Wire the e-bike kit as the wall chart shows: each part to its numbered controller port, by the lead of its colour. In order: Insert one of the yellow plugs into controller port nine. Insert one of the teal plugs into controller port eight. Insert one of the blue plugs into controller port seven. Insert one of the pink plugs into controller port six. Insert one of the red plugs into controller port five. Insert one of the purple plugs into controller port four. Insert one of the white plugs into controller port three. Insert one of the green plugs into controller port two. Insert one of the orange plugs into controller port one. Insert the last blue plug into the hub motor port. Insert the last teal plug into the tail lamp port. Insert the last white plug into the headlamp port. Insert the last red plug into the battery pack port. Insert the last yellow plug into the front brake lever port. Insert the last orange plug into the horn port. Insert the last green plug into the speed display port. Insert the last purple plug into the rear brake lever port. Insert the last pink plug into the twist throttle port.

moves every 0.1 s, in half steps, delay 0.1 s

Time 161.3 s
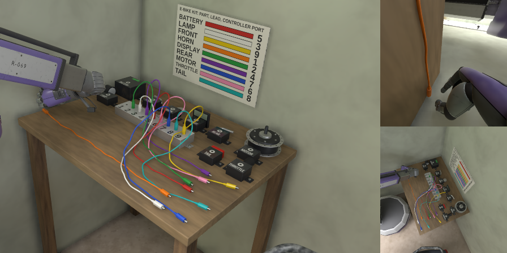C529 R382652556441550563428501431005t515531622i516565622m507536586r491532578l482532570e420612525

R501526496
R501516498
R501508498
hold
Rt501503499i500502500
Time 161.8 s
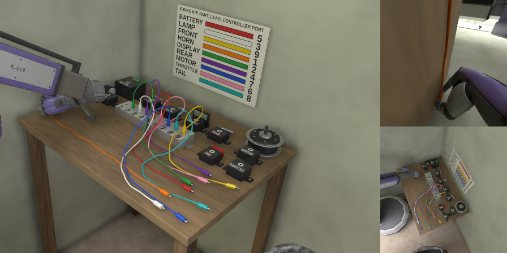C529 R382659556441550563428501431005t515531622i516565622m507536586r491532578l482532570e421618525

Rt502514496i502490498m500499498r500499497l501500498
Rt503524490i503479494m500498496r500499496l501499496
Rt503524489i504476492m500498496r500499496
Rt502515493i503482494m500498496r500499496l502499496
Rt501508497i501490497m500498496r500499496l502500496
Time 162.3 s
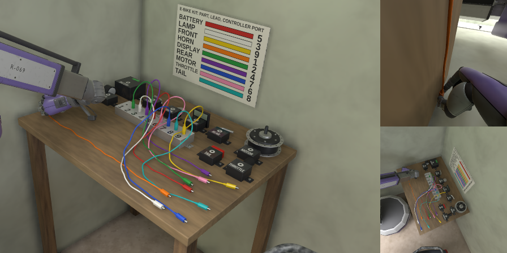C529 R382659556441550563428501431000t515539619i516561622m507534583r491531575l483531566e421618525

Rt501510496i501487496m500499496r500499496l501500496
Rt501508497i501490497m500499496r500499496l501499496
Rt501503499i501496499m500499496r500499496l500499496
Rm500499496r500499496l500500497
R501496498t501504499i501495499m500499496r500499496
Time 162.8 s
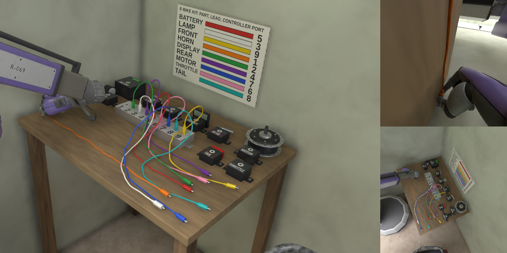C529 R382659556441550563428501431000t515538620i516562622m507533577r492529570l484530559e421618525

R501480498t501505499i501493499m500499496r500500496l500501499
R504460499501500498500t501504499i501495499m500500496r500500496l500501499
R512434502500492487500t500505499i500494499
R520416502498484474500t500506498m500501498r500500497
R530408505496476461500t501508497i501492498
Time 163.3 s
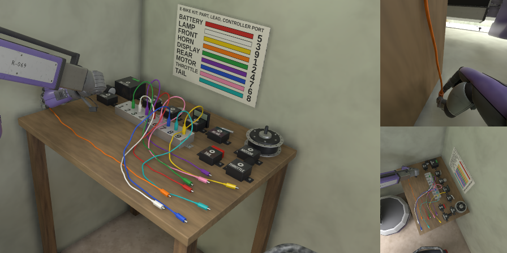C529 R383649556441554561430505428000t515538620i516562622m507532571r492528565l483531557e421610526

R537410508496470455500t501510496i502490497m500500499
R549414511495468450500t501512495i502487496
R557420512494468448500t502514494i502485496
R563428512494466448500t502516493i502483495
R569436514494466446500t502518492i503481494
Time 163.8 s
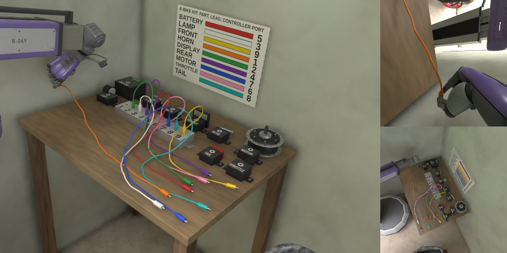C529 R395629558455578544458525413000t515539620i516561622m507532570r492528565l483531556e418579536

R575446514494466446500
R580454513492468445500t503521491i504478492
R584464514492468445500
R586474515494466446500
R587486515494466446500
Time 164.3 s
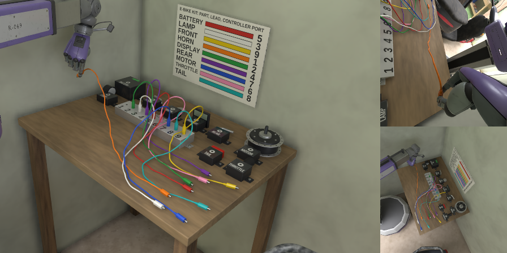C529 R416618561485594531499531405000t515540620i519561622m507532570r492528565l483531556e413561547

R588498514494466446500
R586514513492466445500
R582530512492468445500
R574548511495466444500
R561564507494466446500
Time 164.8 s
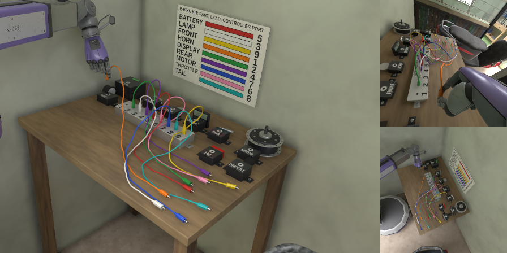C529 R439620565520594526538517409000t515540620i519561622m507532570r492528565l483531556e409565552

R543576503496472453500
R528582503497480463500t506520491r500500498
R516572501498488480500
R507556498
R503532497501498498500
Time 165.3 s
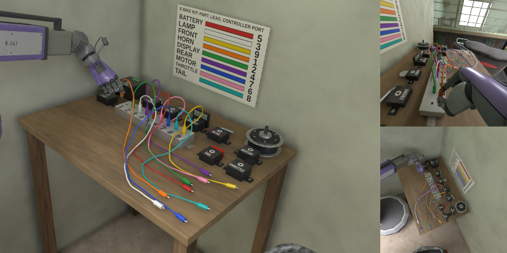C529 R449638567542586529557500418000t515539621i519561622m507532570r492528564l483531556e403589549

hold
Rt505514494i499485495
Rt504508497i498492498l501500500
hold
hold
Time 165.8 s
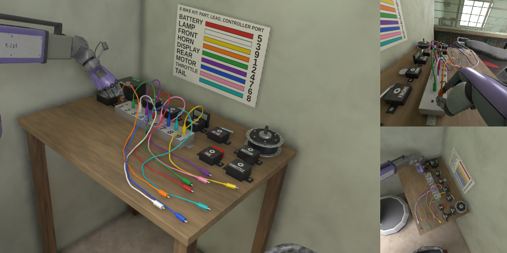C529 R449641567543585530557500418000t518539621i516562622m507532570r492528564l483531556e403593549

Rt500509497l500500501
hold
hold
hold
hold
R511504506501500504500t499512495i501490497
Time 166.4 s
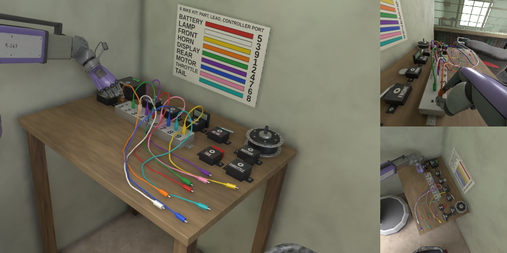C529 R449641567543585530557500418000t518538621i516561622m507532570r492528564l483531556e403593549

R521510513502500507500
R524512516t500514495i502487497
R519510512501500503500
R510508507i502486496
R504508501t500513495
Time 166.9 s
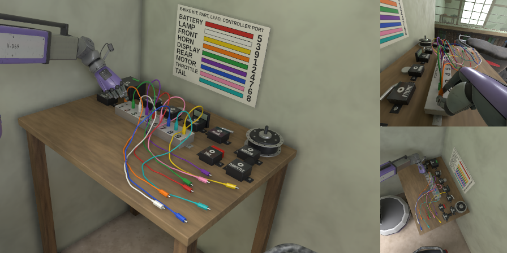C529 R453643570540587530557503418000t517539621i516562622m507532570r492528564l483531556e408594552

R501506498
R499506497
R498506499
R500508500t500514494i502485496
R501510498t500517492i503482494
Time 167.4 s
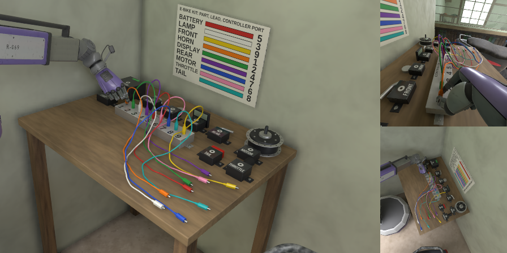C529 R453645570540587531557503418000t517540621i516562622m507532570r492528564l483531556e408595552

R501510498t501520491i504478493
Rt501522489i505475491
R502506501t500524488i504472490
Rt501526486i506469488
hold
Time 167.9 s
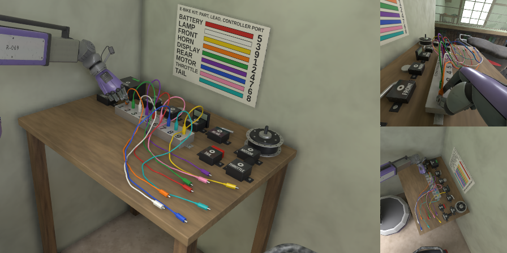C529 R453646570540586531557503418000t518541621i516562622m507532570r492528564l483531556e408596552

Ri505471488
R501508503
R498510506496500501500
R498510506494500500500
R501512504
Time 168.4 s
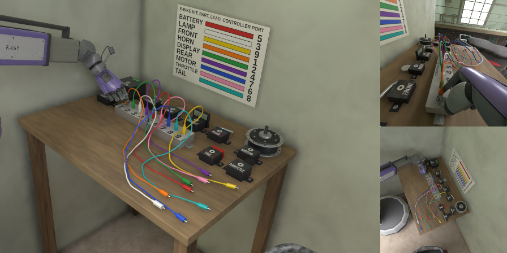C529 R453646570540587530557502418000t518541621i517562622m507532570r492528564l483531556e408597553

R501512503
R501512503
R501512503500500500500t500525486
hold
R502510501
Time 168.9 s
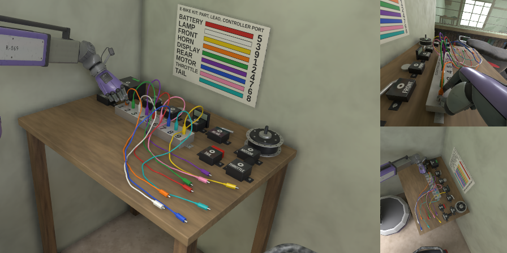C529 R453647570541587528557500418000t517541621i517562622m507532570r492528564l483531556e407598554

R502510501
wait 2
R503498497t500513494i502484495r500500499
R506496496t500499500i500499500r500500499l499500500
R506498496i500501500r499500500l500500499
Rr499500500l501500500
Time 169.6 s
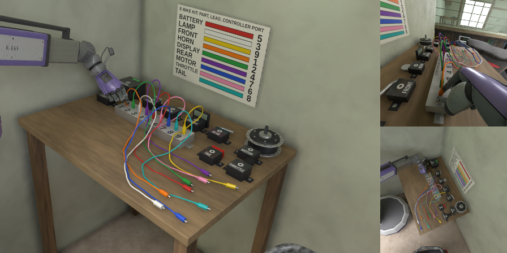C529 R453647570541587528557500418000t516539621i517562622m507532570r492528564l483531556e408598554

Rt500501499i500501500r500500501l501500500
Ri500501500r501500500
Rt501498499i500504500
Rt501497499
Ri500502500
Ri500499500
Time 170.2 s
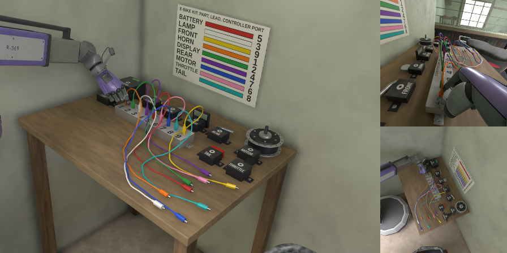C529 R453647570540587528557500418000t516536620i517567623m507532570r492528565l483531556e408597554

R501498498t500499501m500500503r499500502l500500502
Rt499496502i499499500r499501506l500500505
Rt499495502i499500500m500502510l500500510
Rt499496501m500501507r500503507l499501510
Rm500501507r500502505l499501506
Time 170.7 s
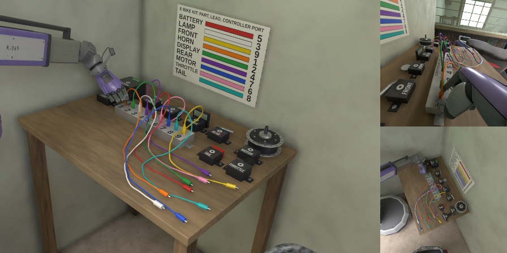C529 R453647570540587528557500418002t516532622i516566623m507533574r492529570l483531561e408597554

R499498497t499500500i499499500m499503508r500501503l500501504
R490492491r500501503
R482484486i500499500l500501502
R475464479m500501502r500500502l500501502
R476444477
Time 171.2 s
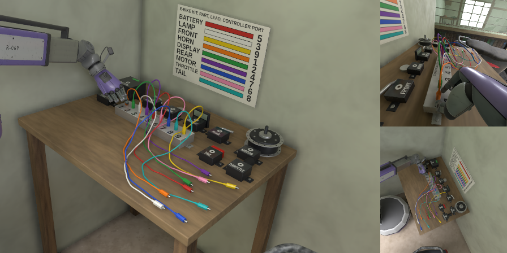C529 R452646569540587528557500418005t515530622i515565623m506536586r492532576l482532568e406596552

R490410478l500500502
R510384474
R536378461
R554390444498500499500
R566412433484492499500
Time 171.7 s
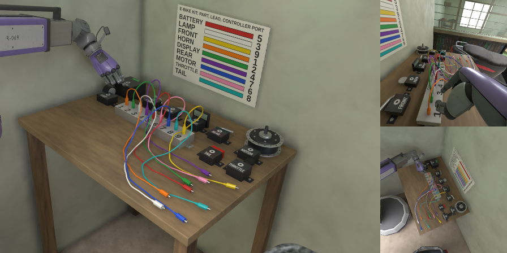C529 R453620561540587528557500418005t515530622i516565623m506536587r492531578l482532570e408572542

R571432430467482498500
R570450432456474499500
R570462432451470497500
R573472431449468496500
R573478431446468497500
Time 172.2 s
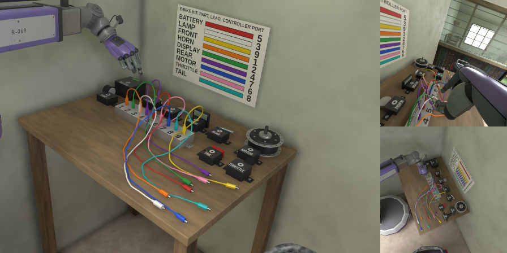C529 R468607545537592510570479431005t515530622i516565623m506536587r492531578l482532570e418565534

R574484427446468497500
R574488427447468496500
R572494426447468496500
R571498428446468497500
R572502426448468498500
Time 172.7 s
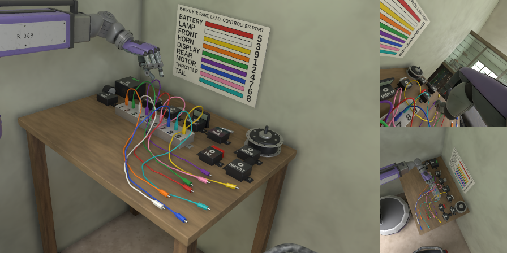C529 R486603527541589478583454469005t515530622i516565623m506536587r492531578l482532570e428568521

R572504426448468498500
R570508426446468497500
R570510426446466497500
R570512426448466498500
R571512424449468496500
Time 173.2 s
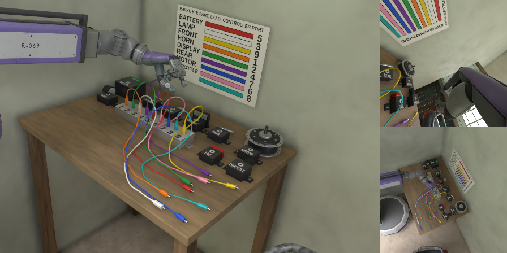C529 R504603508551572453585450516005t515530622i516565623m506536587r492531578l482532570e438575505

R570516426448468498500
R571518424448466498500
R571520422453470497500
R572522420459474497500
R568522425475484500500
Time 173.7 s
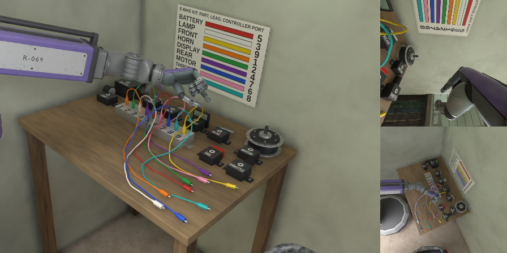C529 R523606489567548443574465557005t515530622i516565623m506536587r492531578l482532570e449582486

R558518437489492501500
R536512461
hold
R501500496
hold
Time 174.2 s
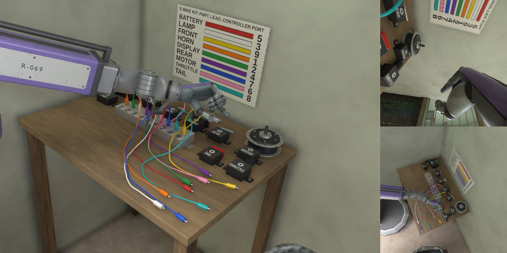C529 R535610477571541443570472566005t515530622i516565623m506536587r492531578l482532570e459586475

hold
B497497500
B489490500
B478480500
B467471500
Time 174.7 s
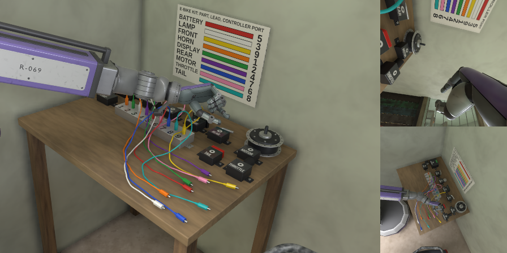C529 R534610473571541442570472566005t515530622i516565623m506536587r492531578l482532570e458586472

B460465500
B458463501
B459464501
B463467500
B471475500
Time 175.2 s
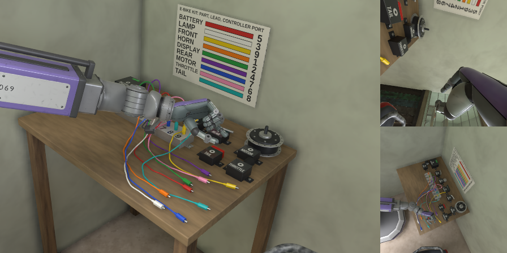C529 R530610445571541443569472566005t515530622i516565623m506536587r492531578l482532570e455586446

B482484500
hold
hold
hold
hold
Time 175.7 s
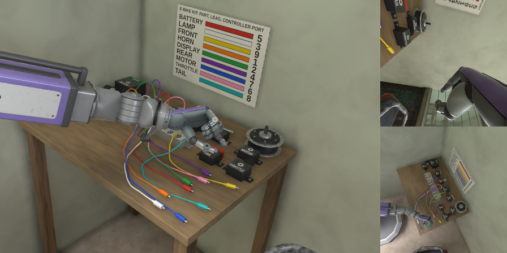C529 R530610437571541443569472566005t515530622i516565623m506536587r492531578l482532570e454586434

hold
R473540485495500509500
R449582475490500518500
R442608473488500525500
R449614475486500529500
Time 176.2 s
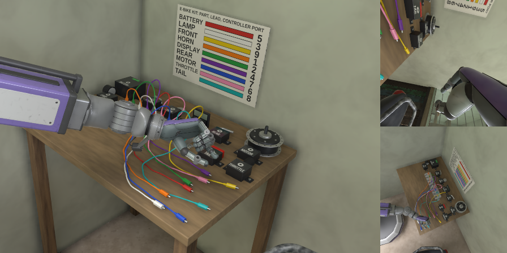C529 R523620434568543441571480568005t515530622i516565623m506536587r492531578l482532570e450590433

R453608476486500529500
R454598475488500525500
R457576478493500517500
R464556480497502510500
R478530489
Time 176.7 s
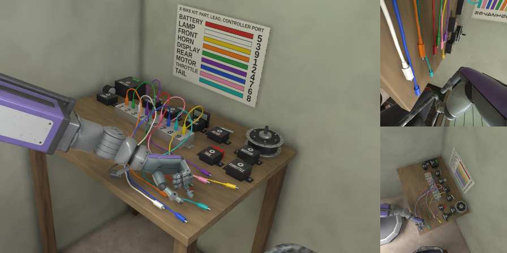C529 R511645428560549437572501569005t515530622i516565623m506536587r492531578l482532570e444604430

hold
hold
hold
R501524498
R501546498
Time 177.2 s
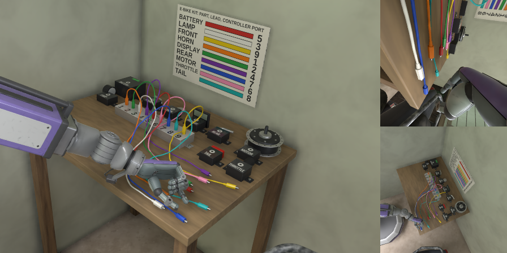C529 R509648427559550436573502568005t515530622i516565623m506536587r492531578l482532570e442606429

R500552500
R500540500
R500528500
R501516498
R501508498
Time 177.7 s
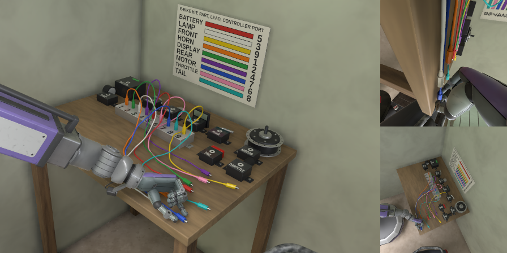C529 R510658427559550436573502568005t515530622i516565623m506536587r492531578l482532570e443615429

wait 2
R500500500t501502500i500498500
Rt501505500i501495499
hold
Rt501505500i501497500
Rt501505500i500502500
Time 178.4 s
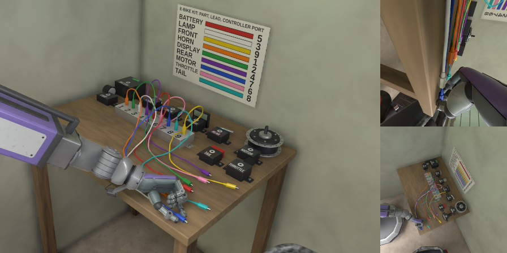C529 R510659427559550436573502568000t514534622i516562622m506536587r492531578l482532570e443616430

hold
Rt501505500i500499500
Rt501500499i501496499
Rt501502499i500499500
Rt502511496i501490498m500499498r500500498l501500499
